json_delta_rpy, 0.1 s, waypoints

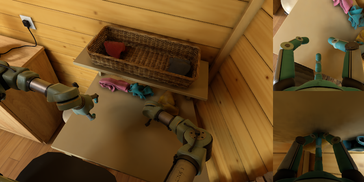R 667 -223 20, 53 -22 -82, 70 65 29, 3, tips 0 -10 149, 9 6 149, -8 5 149. L 467 115 190, 43 0 -91, 85 -34 40, 60, tips 0 38 146, 33 -19 147, -33 -19 147. Base. Camera 118 -174 874, 60 13 -79, 29 -95 7

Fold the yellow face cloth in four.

{"right": {"position": {"x": 0.0, "y": 0.2, "z": 0.2}, "grip": 0.41, "thumb": {"thumb_x": 0.0, "thumb_y": 39.0, "thumb_z": -30.5}, "index": {"index_x": -44.0, "index_y": -26.5, "index_z": -47.5}, "middle": {"middle_x": 44.0, "middle_y": -25.3, "middle_z": -48.3}}, "left": {"position": {"x": 0.0, "y": 0.0, "z": 0.1}, "rotation": {"roll": -0.4, "pitch": -0.3, "yaw": 0.4}, "thumb": {"thumb_x": 0.0, "thumb_y": 0.2, "thumb_z": 0.5}, "index": {"index_x": 0.3, "index_y": -0.1, "index_z": 0.3}, "middle": {"middle_x": -0.3, "middle_y": -0.2, "middle_z": 0.1}}, "base": {"forward": 0.2, "left": 0.0, "turn_left": 0.0}}
